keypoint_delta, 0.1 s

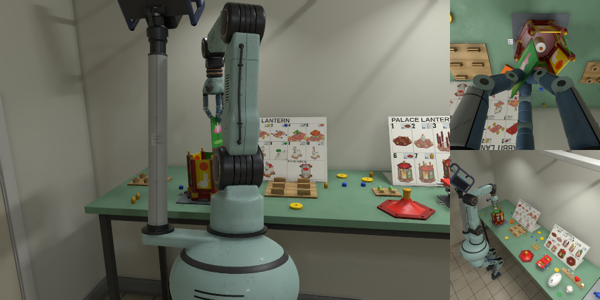R -37 160 1275, 1 100 -1, -74 1 67, 0, tips 0 -10 146, 5 4 146, -6 4 146. Base. Camera 1274, -1 21 98, 100 4 0

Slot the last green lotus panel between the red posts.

R499504497504501499497501504t500514493i484490489m516490489
